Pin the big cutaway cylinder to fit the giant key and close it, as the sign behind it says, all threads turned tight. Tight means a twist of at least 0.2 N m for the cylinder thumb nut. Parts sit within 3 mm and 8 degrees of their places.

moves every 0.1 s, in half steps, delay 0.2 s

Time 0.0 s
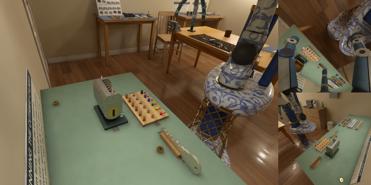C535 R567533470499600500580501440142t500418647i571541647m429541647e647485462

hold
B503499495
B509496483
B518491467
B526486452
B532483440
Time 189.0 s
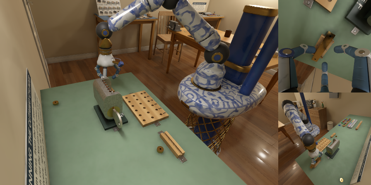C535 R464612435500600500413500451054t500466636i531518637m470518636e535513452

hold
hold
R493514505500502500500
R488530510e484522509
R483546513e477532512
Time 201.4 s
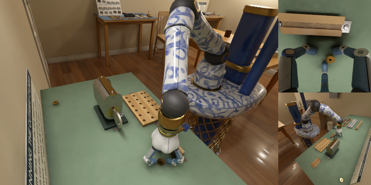C535 R527628333500600500504500400042t500471632i525515632m475515632e539519399

R500452482502498500500
R502470482502496500500
R500486488500498500500
R499494496
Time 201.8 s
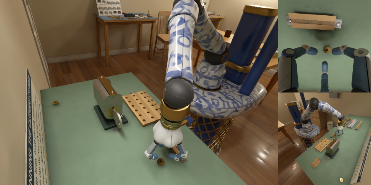C535 R527618330500600500505500400042t500471632i525515632m475515632e541515400

hold
hold
R498514498
R499528496
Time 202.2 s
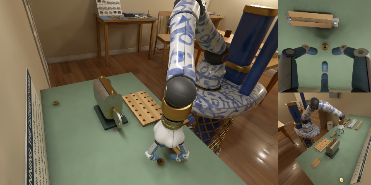C535 R527616329500600500506500400042t500471632i525515632m475515632e541515399

R499544494
R501550496
R498544498
R500532500
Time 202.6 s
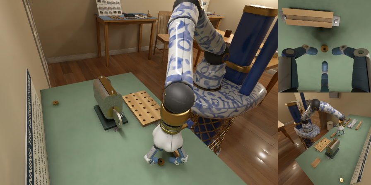C535 R527623328500600500506500400042t500471632i525515632m475515632e540520396

R500518500
R500508500
R500502500
hold
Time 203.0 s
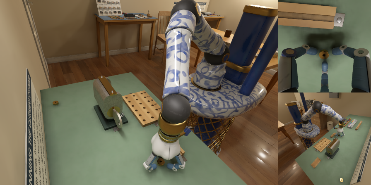C535 R527629327500600500506500400042t500471632i525515632m475515632e539522395

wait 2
R502498502
R503500507t500503500i498499500m502499500
R503500505t500506500i496498500m504497500
hold
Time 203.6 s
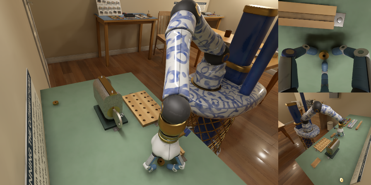C535 R527629328500600500506500400042t500471632i525515632m475515632e539522395

Rt500504500i496498500m504497500
Ri496497500m504498500
Rt500502500m504498500
Rt500503500i496498500m504498500
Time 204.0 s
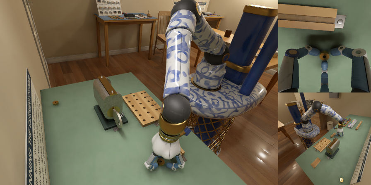C535 R527629328500600500506500400032t500477632i521513632m479512632e539521395

Rt500503500i496498500m504498500
Rt500504500i496498500m504498500
Rt500501500i499499500m499500500
Rt500501499i497498498m503498498
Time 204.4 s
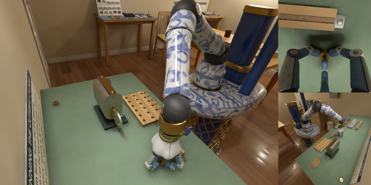C535 R527629328500600500506500400023t500480633i517510632m484510632e539521395

Rt500504497i493496495m508495495
R500498502t500507495i490494492m511494492
R500482502i491494494m510494494e496496509
R500466500i491495494m509495494
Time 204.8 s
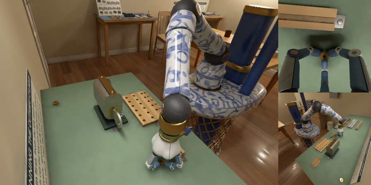C535 R527629328500600500506500400020t500481632i515509632m485509632e539521395

R495448503
R488436510500498500500
R472428527500488498500
R455426540500476498500
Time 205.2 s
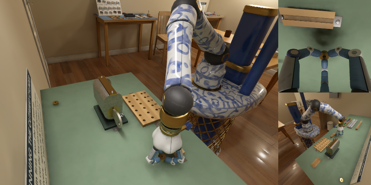C535 R527621329500600500506500400020t500481631i515509632m485509632e539519398

R446424548500464500500
R443426552500456500500
R443426554502452500500
R441426552502454500500
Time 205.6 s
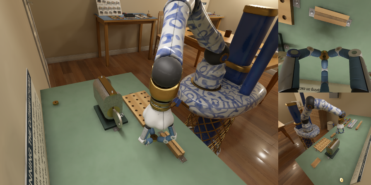C535 R517605337500600499525500403020t500481631i515509632m485509632e540512408

R441424552500454498500e492494549
R443426554500454498500e491496547
R440432555502452500500e492498541
R436438557502452500500
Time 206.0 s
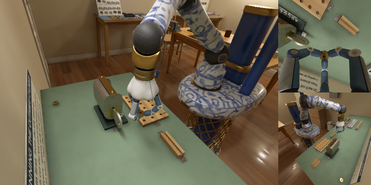C535 R505589348501600499556499417020t500481631i515509632m485509632e539509419

R431456562500454500500
R426476565500454500500
R431490562500460500500
R443500552500468500500
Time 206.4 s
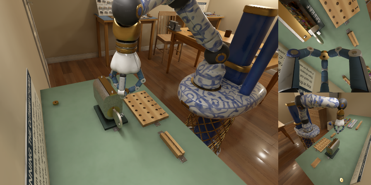C535 R489578363500600500583500445020t500481631i515509632m485509632e536510430

R462508535502482500500
R480514518
R493512505
R498508502500500502500
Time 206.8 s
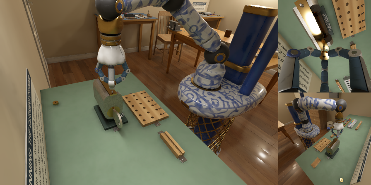C535 R481579371501600500591500458020t500481631i515509632m485509632e533513433

hold
hold
hold
hold
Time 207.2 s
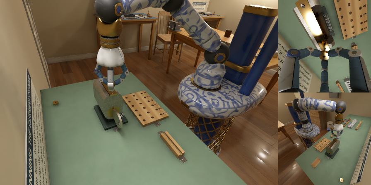C535 R480580371500600500591500458020t500481631i515509632m485509632e533513433

hold
R500502500
R500506500
R500508500
R502510500
R502510500
R500510500
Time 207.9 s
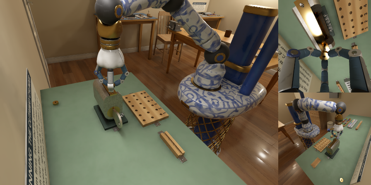C535 R480581371500600500591500458020t500481631i515509632m485509632e532513433

R500510500
R502510500
R502508500
R500508498
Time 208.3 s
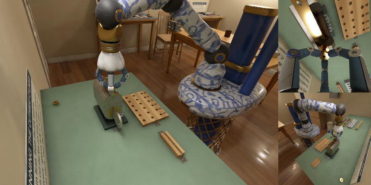C535 R480584371500600500591500458020t500481631i515509632m485509632e532514434

R500508498
R500508498
R500508500
R500500500
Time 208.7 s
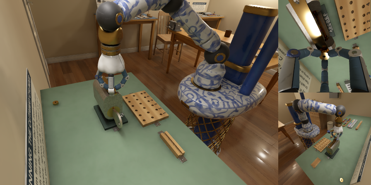C535 R480586371500600500591500458020t500481631i516509632m485509632e532514434

hold
hold
hold
hold
hold
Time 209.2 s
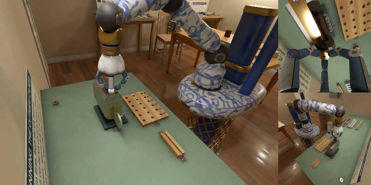C535 R480586371500600500591500458020t500481631i516509631m485508631e532514434

R500500498500548500500
R498500498500596500500
R500500498500618500500
R500500500500622500500
R500500500500620500500e514486482
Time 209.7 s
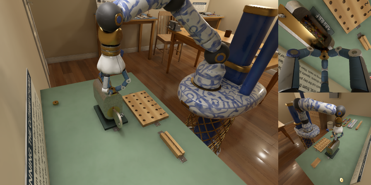C535 R480586371500600500564500423020t500481631i516508631m486509631e533512432

R500500500502620500500
R502500500502620500500
R502500500500620500500t500506497m508494494
R502500500500618500500
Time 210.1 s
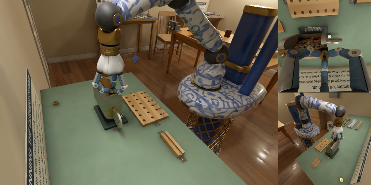C535 R480586371500600500481500402020t500481631i516508631m485509631e537509428

R502500500500618500500e513490484
R504500501500620500500
R504500501500620500500
R504500499502620500500
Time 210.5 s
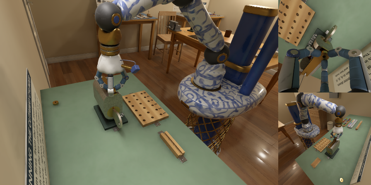C535 R480586371500600500413500451020t500481631i515509631m485509631e540506424

R504500499502620500500
R504500499500620500500e511494484
R504502499500620500500
R505502497500620500500
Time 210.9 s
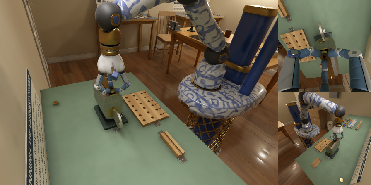C535 R480586372500600500406500535020t500481631i515509631m485509632e543504419

R505500497502618500500
R505502497502620500500
R505502497502618500500t500504498i493495495m507494495
R505502495500618500500t500501500i497498499m502498499e509498483
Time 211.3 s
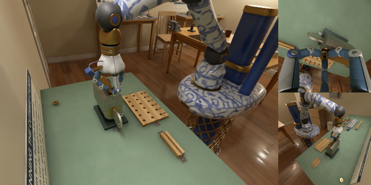C535 R480586372500600500467500594020t500482631i515509631m485509631e546503415

R503502494500612500500t500499500i500501500m499500500
R503502496500572500500t500498500i500501500m498500500
Rt500498500i501501500m497501500
Rt500497500i501501499
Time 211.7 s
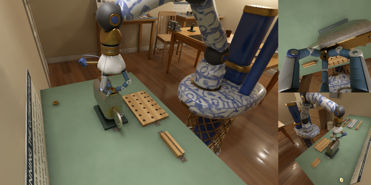C535 R480586371500600500546501589022t500481632i517510632m485510632e548502412

Ri501501499m497502500
R500500500502492500500m498501500
R500500500500450500500
R500500500500404500500
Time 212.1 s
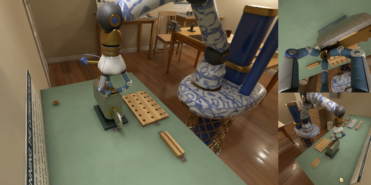C535 R481586371500600500550500587028t500478632i519511632m482511632e549502411

R500500500500380500500
R500500500500376498500
R500500500498376498500e483504525
R500500502498378500500
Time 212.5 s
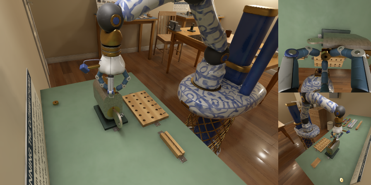C535 R481586371499600500485500599029t500478631i519512632m481512632e548503413

R500498502498376500500
R500498500500376500500t500499500m499500500
R498500500500378500500t500499501i501500501m499500501e483510523
R500500500500376498500m499500501
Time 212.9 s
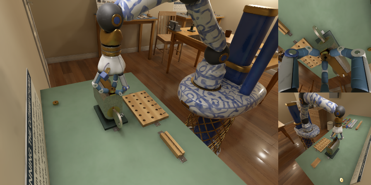C535 R481586371500600500413500550029t500478631i519512631m481512632e545503418

R500500502500378498500
R500500500498378500500
R500500500498378500500
R500500500500378500500e481514523
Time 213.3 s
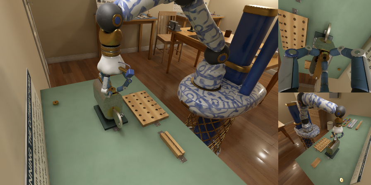C535 R481586371500600500412500453031t500477632i520512632m480512633e541506423

R500500500500376500500
R500500500500376498500
R500498500500376498500t500499500
R498500500500378500500
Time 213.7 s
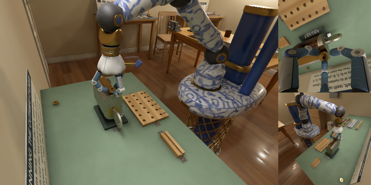C535 R481586371500600500471500404031t500477632i520512632m480512633e538508427

R500500500500376500500e481518523
R500500500500378498500
R500500500498378498500
R500500500498378500500
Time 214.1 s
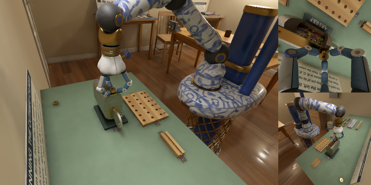C535 R481586371500600500557500418031t500476632i520512632m480512633e534511431

R500500502500376500500
R500500500500378500500t500503500i498499500m502499500e482526517
R500500500500376500500t500505500i496498500m504498500
R500500500500384500500t500505500m504498500
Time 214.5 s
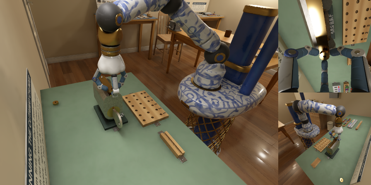C535 R480586371500600500600500492031t500476632i520512632m480512633e531515434

R500500500500426500500t500504500i496498500m504497500
Rt500503500i501500500m504497500
Rt500498500i501499500m504497500
R500500500500500500500t500501498i496496497m504498497
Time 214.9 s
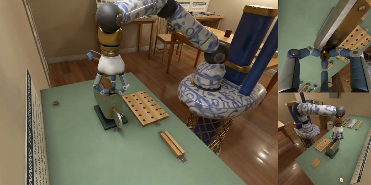C535 R480586371500600500583500555022t500481633i517511633m484509633e528520437

R500500500t500504497i491494495m506497495
R498500500500508500500t500506497i490494494m507496494
R498498500500550500500t500506497i490494494m508496494
R498498498500596500500t500506496i490493493m509495493e508486491
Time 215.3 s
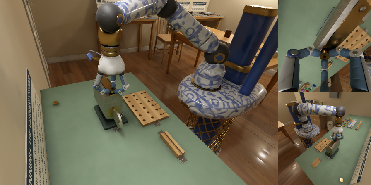C535 R480587371500600500583500555021t500481632i517510632m486508632e528520437

R498498500500620500500m509494494
R498498500500624500500t500506497i489494493m508494494
R498498500502626502500
R498498500500626500500
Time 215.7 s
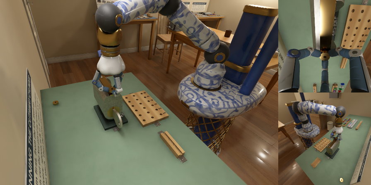C535 R480587371500600500600500492019t500482631i517510632m487509632e529517436

R500498500500624500500e515484485
R500498500500622500500
R500498500502622500500
R500500502502622500500
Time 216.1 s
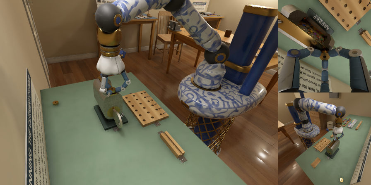C535 R480587371500600500554500416019t500482632i516509632m487509631e533512432

R500498502500624500500
R502498502500624500500e515486485
R502500500500624500500i490495494m507493495
R502500500502622500500
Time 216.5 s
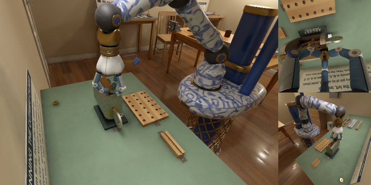C535 R480587371500600500469500405019t500482632i516509632m486508631e537509427

R502498500502622500500
R502500500502624502500
R502500500500626502500e515488485
R502500500500624500500
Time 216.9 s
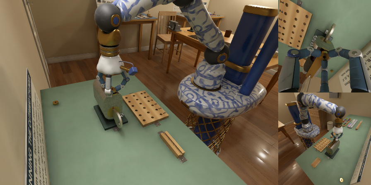C535 R480587372501600500406501465019t500482632i515510632m485508632e540506423

R502500500500622500500
R502500498502624500500
R504500499502624500500
R502500498502622500500e514494482
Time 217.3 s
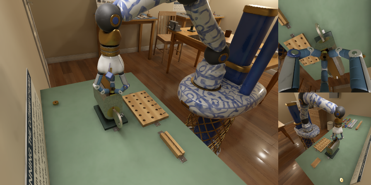C535 R480587372500600500414500552019t500482632i515510632m485508632e543504419

R503500496502624502500
R503500496502624502500t500505497i493495496m507495495
R503500496502622500500t500502499i498498499m502498499
R501500496500614500500t500499500i500500499m499500500
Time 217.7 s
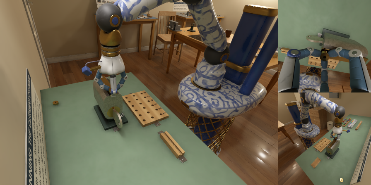C535 R480587372500600500487500599019t500482632i515510632m485508632e546503415

R500500498500574500500t500498500i500501500
R500500498500528500500t500498500i500501500m498500500
Rt500497500i501501500m498500500
Rt500497500i502501499m496502500
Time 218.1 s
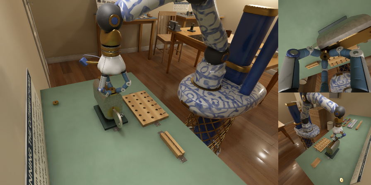C535 R480586371500600500550500587023t500480632i517511633m484509633e549502410

Ri502501499
Ri502501499m498501500
R500500502500482500500
R500500502500436500500i500499500m499501499e491502517
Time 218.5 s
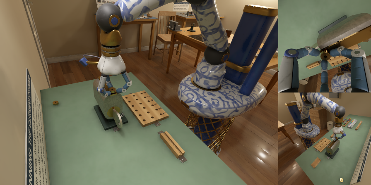C535 R480587371500600500550500586029t500477632i519513632m481510633e549502410

R500500502500396500500t500499501i500499501m499501500
R500500500500380500500
R500500500500378500500
R500498500498376500500
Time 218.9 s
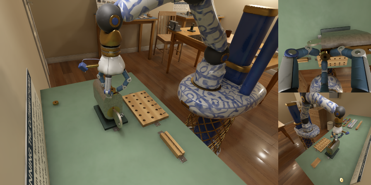C535 R480587371500600500501500600031t500476632i520512632m480511632e547503413

R500498500498378500500i501500500e485506526
R500500500498376500500
R500500502500378498500
R500500502500376498500
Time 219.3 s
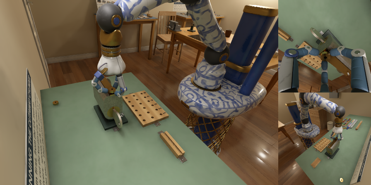C535 R480587371500600500422500563031t500476633i521512633m480511632e545503417

R500500500498376500500
R500498500498376500500
R500498500500376500500e481512525
R498500500500378500500
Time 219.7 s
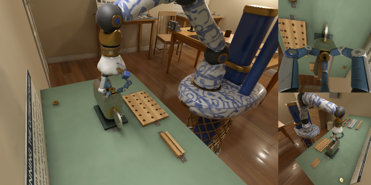C535 R480587371500600500402500478032t500476633i521512633m480511632e542505421

R498500502500378498500
R500500500500376498500
R500500500500378500500
R500500500498378500500
